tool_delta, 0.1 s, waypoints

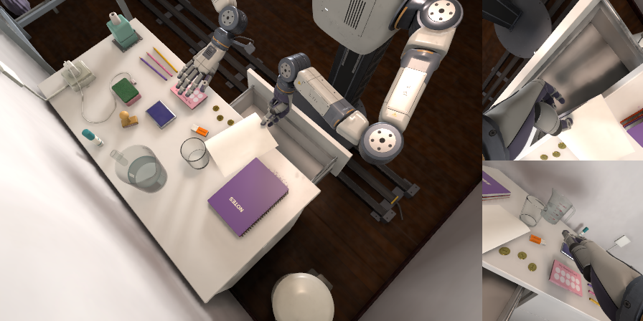R -175 841 601, -19 97 -18, -72 -26 -65, 28, tips 56 104 74, 26 141 101, 5 154 102, -17 145 97, -40 122 85. L 26 906 482, -68 54 -50, -44 -84 -32, 21, tips 15 -22 124, 15 -72 125, 7 -43 74, -10 -40 66, -21 -39 59. Base. Camera 1714, -7 93 36, 100 7 0

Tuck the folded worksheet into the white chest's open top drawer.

R500499500500500500501t500500500i501503496m500500500r500500500 L499512522500500500499t500500500i500501500m500500500r500499499l500500500 B500501500
